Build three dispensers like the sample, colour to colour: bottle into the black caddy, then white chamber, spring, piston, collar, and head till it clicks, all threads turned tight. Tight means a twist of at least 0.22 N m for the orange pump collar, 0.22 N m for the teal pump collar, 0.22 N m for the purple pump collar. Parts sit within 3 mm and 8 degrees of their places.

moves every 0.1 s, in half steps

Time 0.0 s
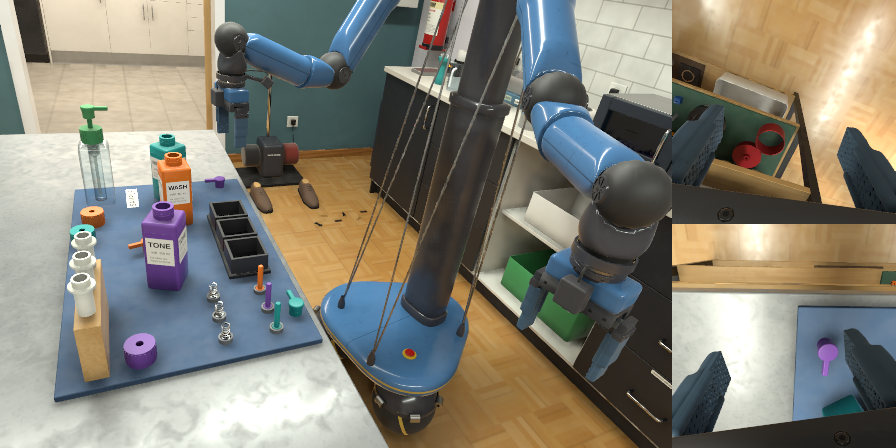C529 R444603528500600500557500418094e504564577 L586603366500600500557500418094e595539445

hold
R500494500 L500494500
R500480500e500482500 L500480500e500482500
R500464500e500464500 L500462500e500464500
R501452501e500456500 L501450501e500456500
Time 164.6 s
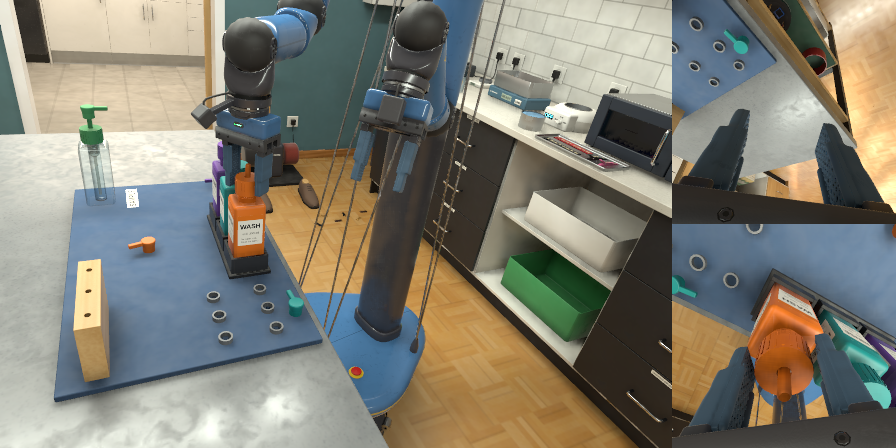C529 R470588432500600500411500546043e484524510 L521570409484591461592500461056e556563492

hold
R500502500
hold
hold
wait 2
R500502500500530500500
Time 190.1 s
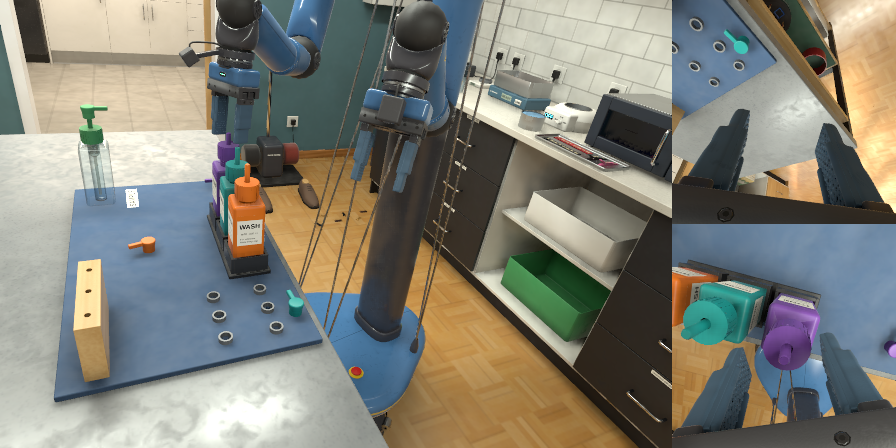C529 R455579466495599487426505567058e482552544 L521570409484591461592500461056e556563492

hold
hold
hold
hold
R500514500506500497500
R500530500514500495500
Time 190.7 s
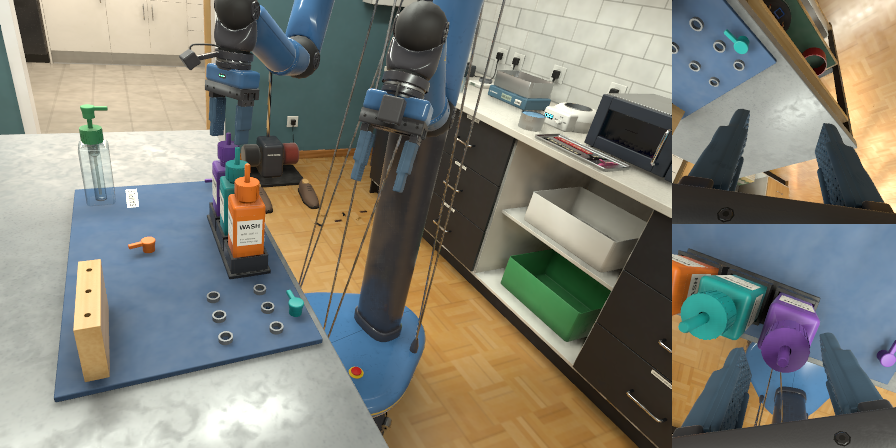C529 R455581467497599489420504559058e482552543 L522570409484591461592500461056e556563492

R500536500517500495500
R500532500516500496478
R500524500510500496500
R500512500
hold
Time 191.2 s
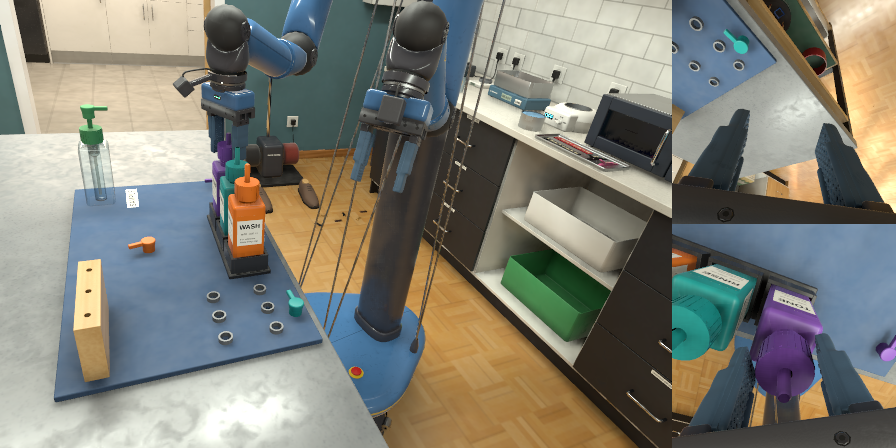C529 R455588466501600500420500560044e480549539 L521570409484591461592500461056e556563492

R501502501
hold
hold
hold
hold
R500500500500532500500
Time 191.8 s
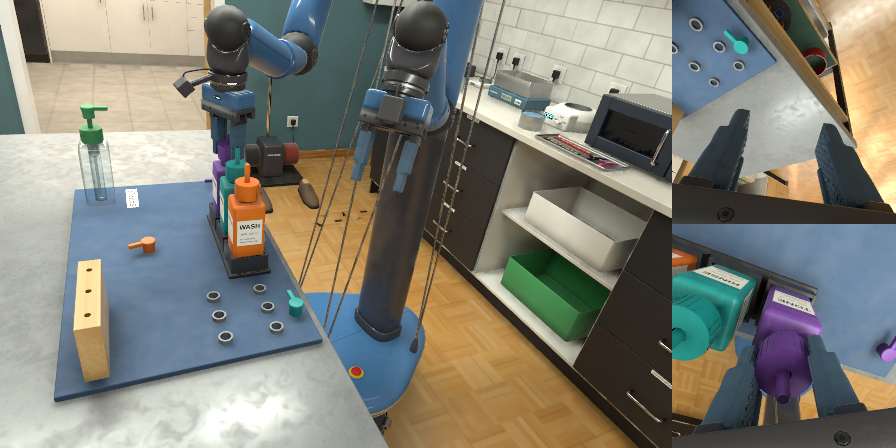C529 R455588466500600500421500562039e481550539 L521570409484591461592500461056e556563492

R500500500500566500500
R500500500500592500500
R500502500500608500500
R500502500500616500500
R501502501500618500500
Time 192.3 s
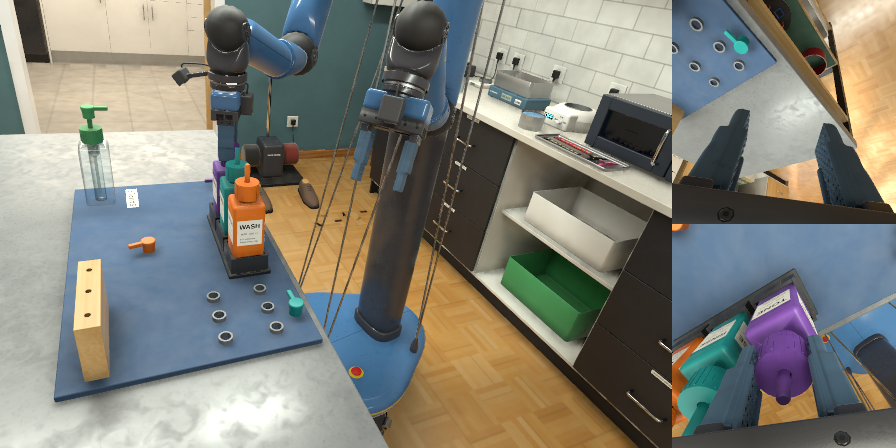C529 R455588466500600500493500600039e481550539 L521570409484591461592500461056e556563492

R501502501500618500500
R501502499500618500500
R501502499500618500500
R501502499500618500500
R500502500499618499500
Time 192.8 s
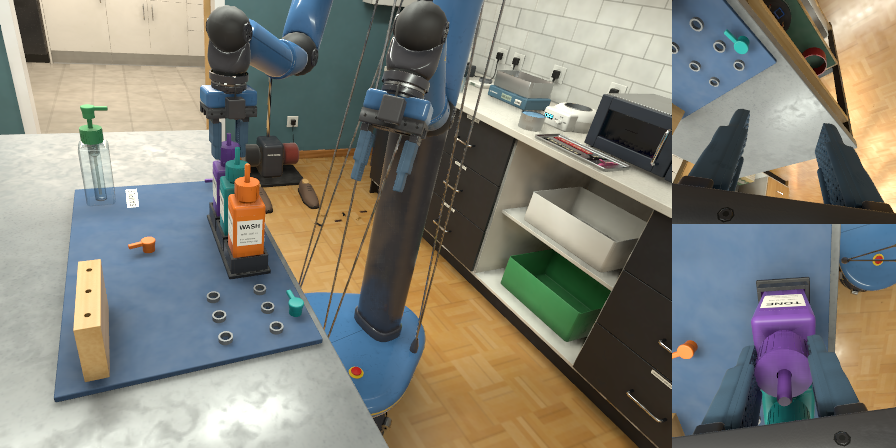C529 R455588467499600500592500540039e481550539 L522570409484591461592500461056e556563492

R500502500499618499500
R500502500499618499500
R501502499500618500500
R501502499500618500500
R500502497499618499500
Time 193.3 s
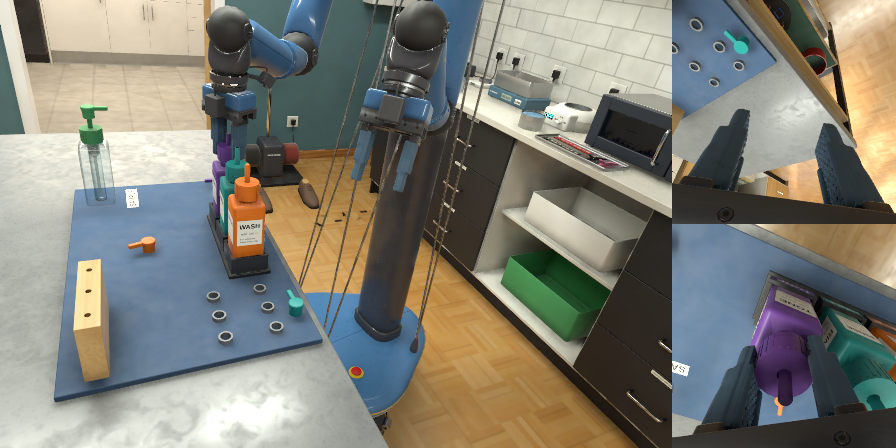C529 R455588467499600500583501444039e481550539 L522570409484591461592500461056e556563492

R499502499499618499500
R500502500499618499500
R500502500499618499500
R500502500500618500500
R500500500500618500500
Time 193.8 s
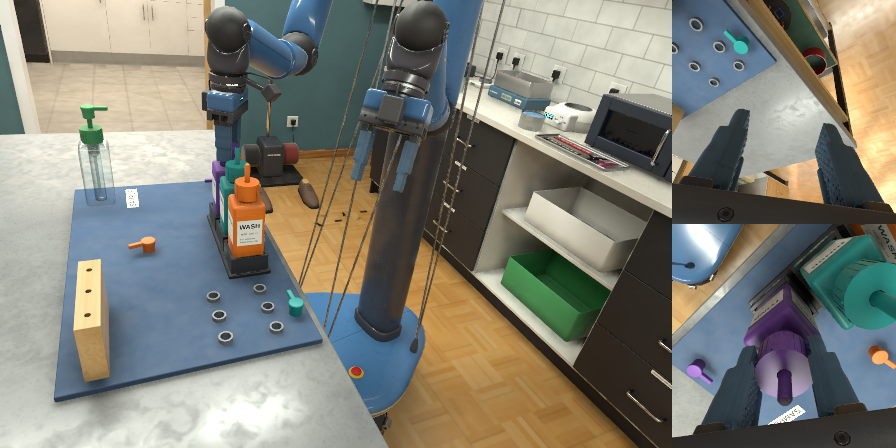C529 R455589466500600500476500403039e481550539 L522570409484591461592500461056e556563492

R500500500500618500500
R500502500500618500500
R500500500500618500500
R500500500500612500500
R500500500500600500511
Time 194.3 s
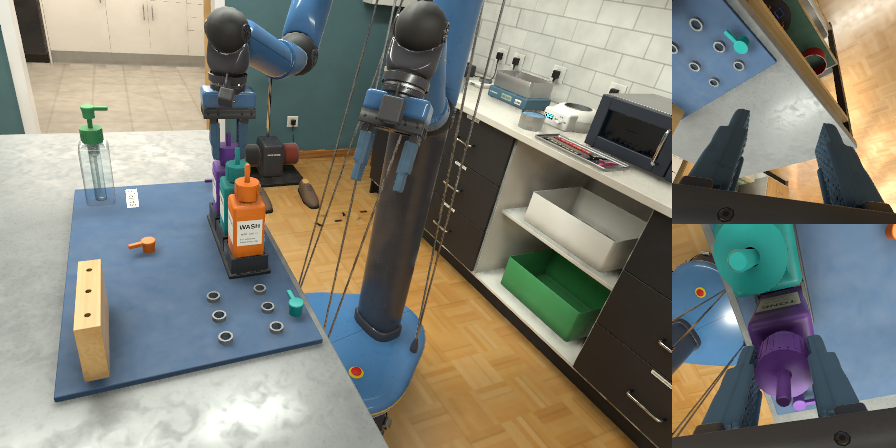C529 R455589466500600500406500466039e481550539 L522570409484591461592500461056e556563492

R500500500500572500500
R500500500499538501500
R500500500499490501500
R500500500500444500500
R500500500500410500500
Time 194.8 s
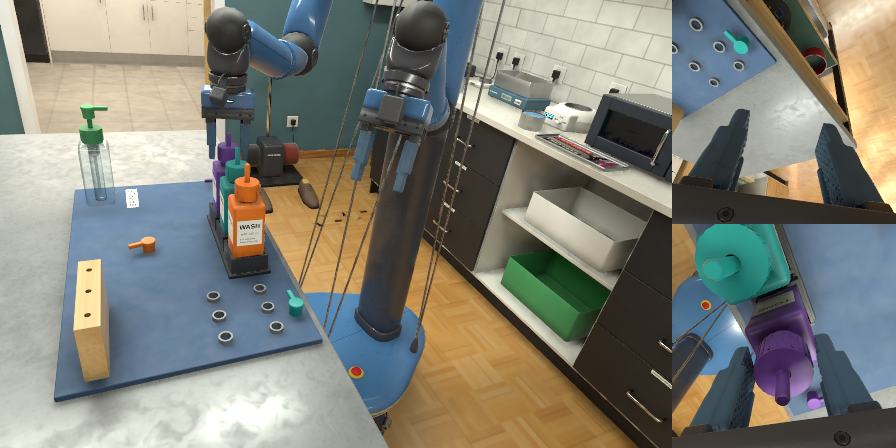C529 R455589466500600500404500472050e481550540 L522570409484591461592500461056e556563492

R500500500500392500500
R501500501500384500500
R501498501500382500500
R500500500500382500500
R500500500500382500500
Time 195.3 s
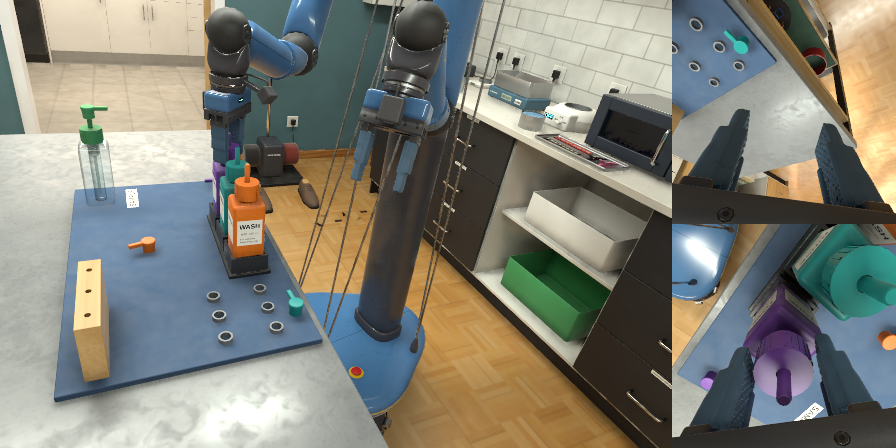C529 R455589466500600500481500402050e481550540 L522570409484591461592500461056e556563492

R500498500500382500500
R500498500500382500500
R500500500500382500500
R500500500500382500500
R500500500500382500500
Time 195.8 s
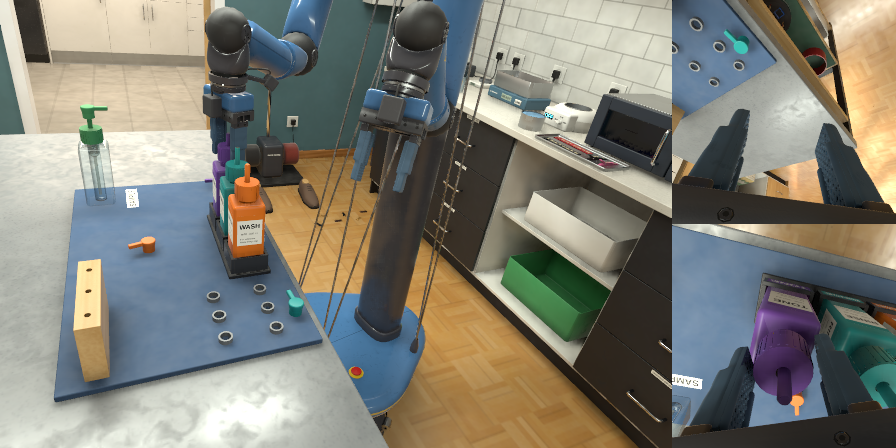C529 R455589466500600500580500440050e481550540 L521570409484591461592500461056e556563492

R500500500500382500500
R501500501500382500500
R501500501500382500500
R500500500500382500500
R500498500500382500500
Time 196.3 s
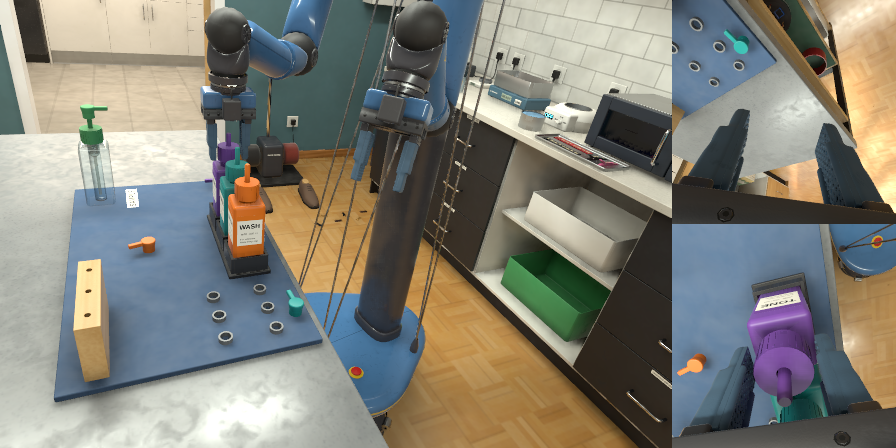C529 R455589466500600500594500535050e481550540 L521570409484591461592500461056e556563492

R500498500500382500500
R500500500500384500500
R500500500500390500500
R500500500500400500486
R501500501500428500500
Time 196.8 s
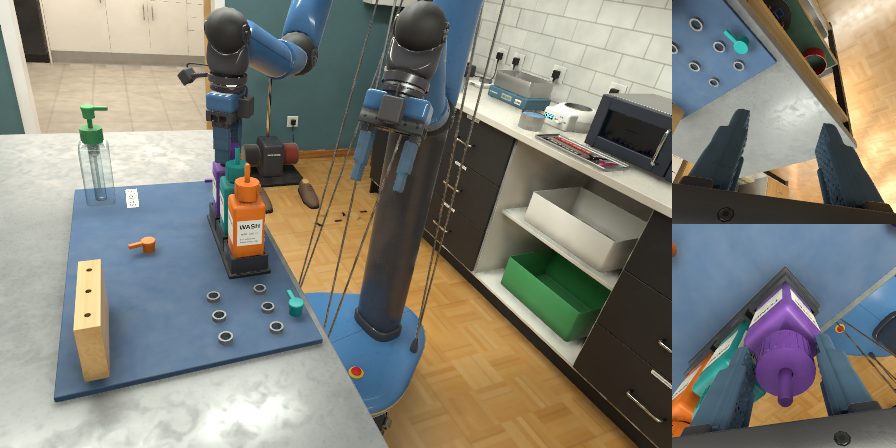C529 R455589466500600500510500600050e481550539 L521570409484591461592500461056e556563492

R501500501499456501500
R500498500499480501500
R500498500500494500500
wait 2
R500500500500500500497
R500500500500500500497
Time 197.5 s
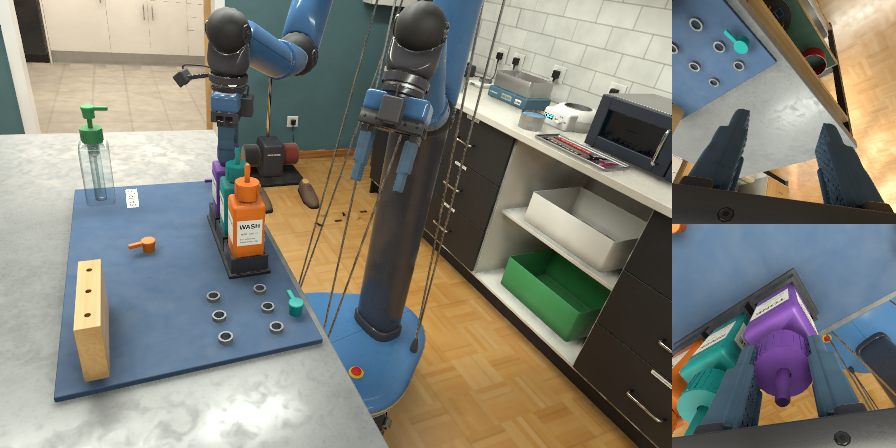C529 R455589466500600500496500600039e481550540 L521570409484591461592500461056e556563492

R500498500500500500497
R500498500500502500497
hold
R501500501500500500500
R501500501500516500500
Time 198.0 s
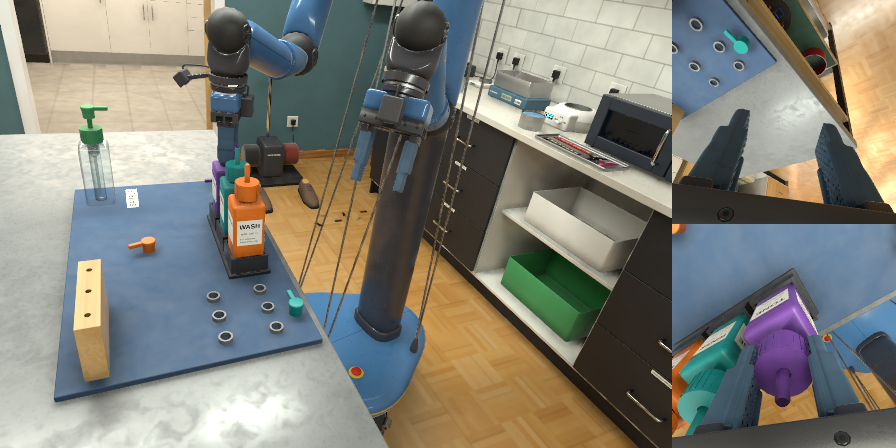C529 R455589466500600500498500600039e481550539 L521570409484591461592500461056e556563492

R500500500500546500500
R500500500500576500500
R500500500500600500500
R500500500500614500500
R500500500500618500500
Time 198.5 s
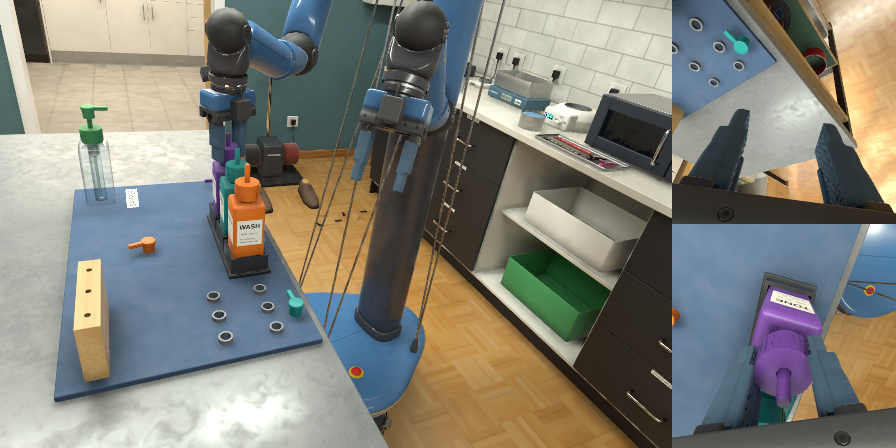C529 R455589466500600500574500568039e481550539 L521570409484591461592500461056e556563492

R500500500500618500500
R501500501500618500500
R501500501500618500500
R500500500500618500500
R500498500499618499500
